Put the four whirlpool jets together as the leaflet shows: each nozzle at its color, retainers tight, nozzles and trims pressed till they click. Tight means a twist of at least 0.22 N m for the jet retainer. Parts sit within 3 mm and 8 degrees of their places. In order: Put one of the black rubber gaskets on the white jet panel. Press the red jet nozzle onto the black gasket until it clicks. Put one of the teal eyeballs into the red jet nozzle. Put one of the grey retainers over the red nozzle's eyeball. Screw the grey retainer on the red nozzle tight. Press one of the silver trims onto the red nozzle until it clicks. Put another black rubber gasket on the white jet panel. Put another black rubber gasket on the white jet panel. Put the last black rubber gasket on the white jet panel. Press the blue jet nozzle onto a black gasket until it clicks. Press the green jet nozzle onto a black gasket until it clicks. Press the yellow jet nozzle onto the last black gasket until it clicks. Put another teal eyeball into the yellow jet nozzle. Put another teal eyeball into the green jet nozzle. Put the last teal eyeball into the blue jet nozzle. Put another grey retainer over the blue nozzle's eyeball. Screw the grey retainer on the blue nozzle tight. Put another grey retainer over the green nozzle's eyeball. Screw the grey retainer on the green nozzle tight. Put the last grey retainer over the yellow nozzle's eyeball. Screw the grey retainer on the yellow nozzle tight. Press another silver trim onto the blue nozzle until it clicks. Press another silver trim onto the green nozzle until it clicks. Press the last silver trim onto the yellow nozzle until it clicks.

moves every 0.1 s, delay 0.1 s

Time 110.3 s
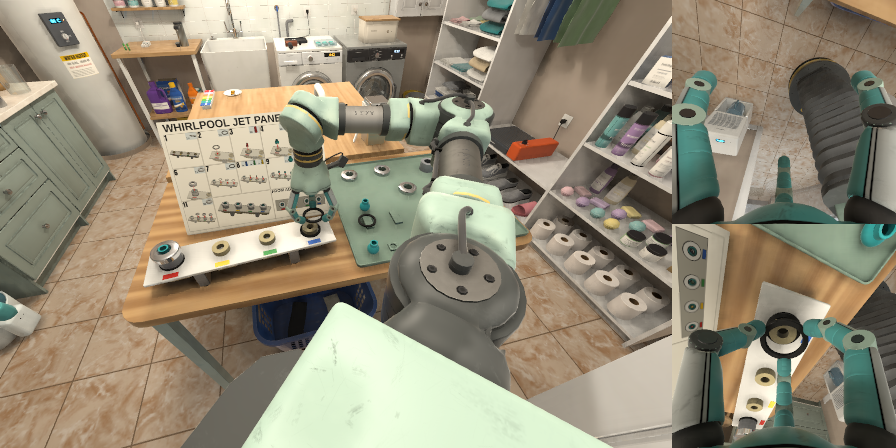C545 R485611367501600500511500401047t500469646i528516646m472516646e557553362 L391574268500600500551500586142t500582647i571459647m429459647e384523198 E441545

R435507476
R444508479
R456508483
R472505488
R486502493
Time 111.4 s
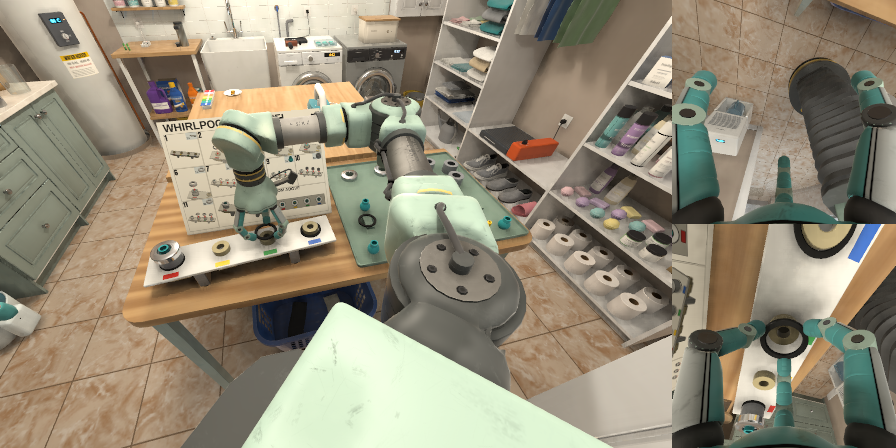C545 R459615358500600500511500401047t500469646i528516646m472516646e529554368 L391574268500600500551500586142t500582647i571459647m429459647e384523198 E441545

R499503499
R499505499
R500506499
R501506499i485490494m515489494
R501506499
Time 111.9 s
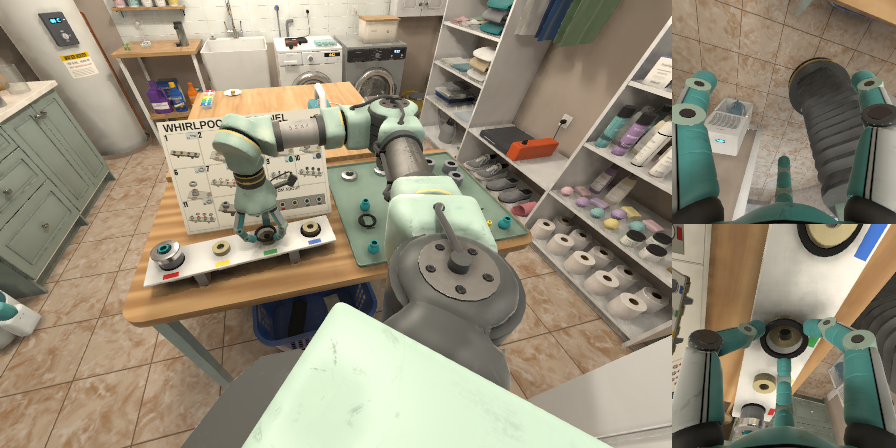C545 R458617358500600500511500401047t500469646i528516646m472516646e528555368 L391574268500600500551500586142t500582647i571459647m429459647e384523198 E441545

R501506499
R500506499t500510497i488493495m512492495
R500505499t500504499i495497499m505497499
R500503499t500499500i501500500m499500500
Rt500498500i502501500m498501500
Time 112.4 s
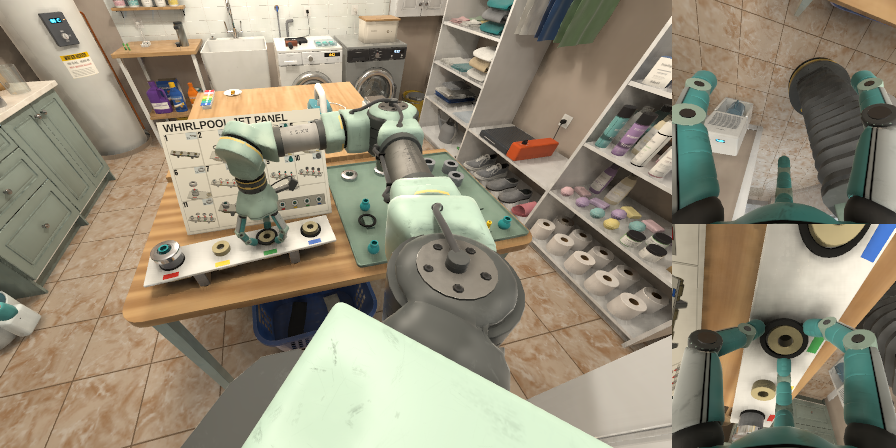C545 R458620359500600500511500401049t500468646i528516646m472516646e528557368 L391574268500600500551500586142t500582647i571459647m429459647e384523198 E441545

Rt500497500i502502500m497501500
Rt500496500i503502500m497502500
R501499498t500495500i504503500m496503500
Rt500496500m496502500
Rt500497500
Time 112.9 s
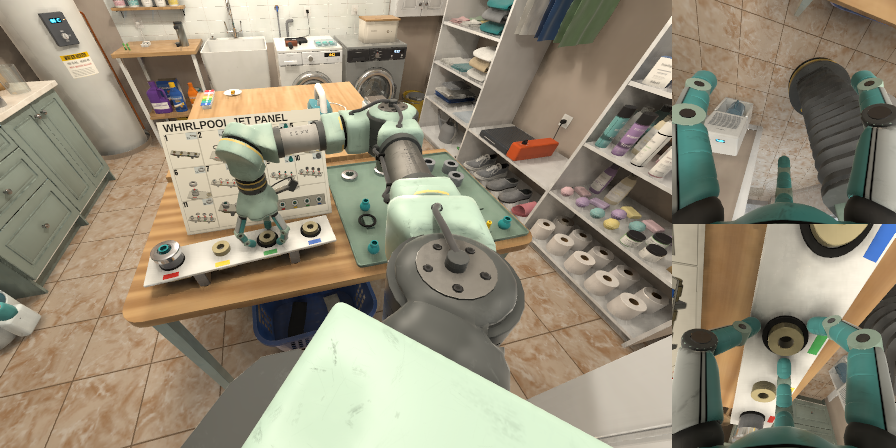C545 R458620359500600500511500401059t500462646i533519646m468519646e528557368 L391574268500600500551500586142t500582647i571459647m429459647e384523198 E441545

R500495499500501500500t500497500i502501500m497501500
R500487499500503500500t500498500i502501500
R506478501500506500500m499501500
R518470506500511500500
R532470512500515500500
